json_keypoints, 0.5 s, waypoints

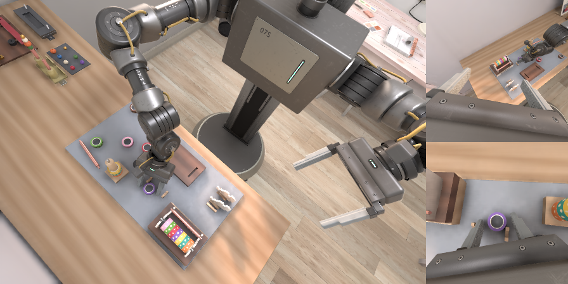R 640 -76 825, 50 12 -86, 24 -97 0, 58. L 494 245 1195, 64 -42 -64, -70 -66 -27, 110. Camera 718 86 1566, -43 -12 -89, -59 79 18
{"right": {"points": [579.4, -90.9, 927.3, 630.6, -38.4, 824.5, 649.2, -114.5, 824.8]}, "left": {"points": [417.4, 295.2, 1272.1, 448.7, 201.5, 1177.9, 539.9, 287.5, 1212.4]}}

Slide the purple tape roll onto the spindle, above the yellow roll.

{"right": {"points": [579.0, -90.2, 927.7, 632.9, -48.9, 824.9, 646.0, -102.6, 825.1]}, "left": {"points": [417.4, 295.1, 1272.1, 448.8, 201.5, 1177.9, 539.9, 287.5, 1212.4]}}
